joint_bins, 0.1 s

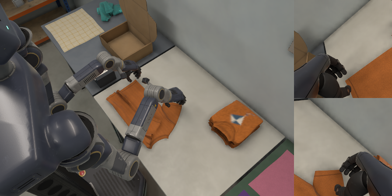R joints -2 18 -26 81 -10 -64 30, 527 -54 64, -1 0 -100, 100 3 -1, 33, tips 15 23 124, 21 70 125, 4 71 125, -13 72 122, -27 74 109. L joints 7 0 -5 98 3 -61 -4, 468 201 59, 0 0 -100, -100 3 0, 28, tips 15 -26 124, 21 -68 125, 4 -68 125, -13 -69 122, -28 -71 109. Torso joints 668. Base. Camera 126 -515 1046, 27 48 -83, 80 -60 -8

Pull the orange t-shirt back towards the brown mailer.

126 131 128 121 126 131 133 88 128 128 128 128 128 128 128 128 128 128 128 128 128 128 128 128 128 128 125 128 130 128 74 128 128 128 128 128 128 128 128 128 128 128 128 128 128 128 128 128 128 128
